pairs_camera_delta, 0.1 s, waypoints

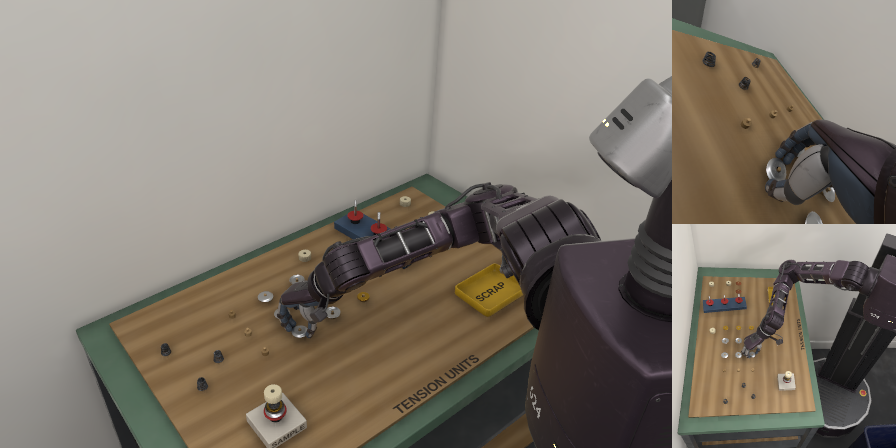R -67 190 1130, 2 81 58, -85 -30 44, 27, tips 13 19 104, 20 59 105, 5 59 105, -9 33 55, -18 33 50. Base. Camera 837, -2 -81 -58

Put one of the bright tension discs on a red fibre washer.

position x=+0 y=+1 z=+1 grip=-6 thumb thumb_x=+0 thumb_y=+3 thumb_z=+0 index index_x=+0 index_y=-4 index_z=+0 middle middle_x=+0 middle_y=-4 middle_z=+0 ring ring_x=+0 ring_y=+0 ring_z=+0 little little_x=+0 little_y=+0 little_z=-1 | base forward=+0 left=+0 turn_left=+0.0
